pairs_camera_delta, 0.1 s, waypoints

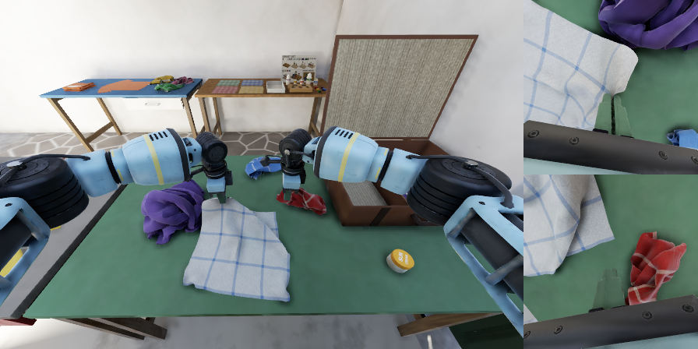R 89 76 610, -1 75 66, 8 -66 75, 0. L -136 85 607, 0 75 66, -10 -65 75, 2. Base. Head 0 41. Camera 1376, 0 -75 -66

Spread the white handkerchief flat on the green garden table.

R: position x=+7 y=-12 z=-15 rotation rx=-0.2 ry=-0.3 rz=-0.2 grip=+1 | L: position x=+8 y=-14 z=-15 rotation rx=-0.1 ry=-0.2 rz=-0.1 grip=-1 | base forward=-1 left=+0 turn_left=+0.0 | head pan=+0.0 tilt=+1.0
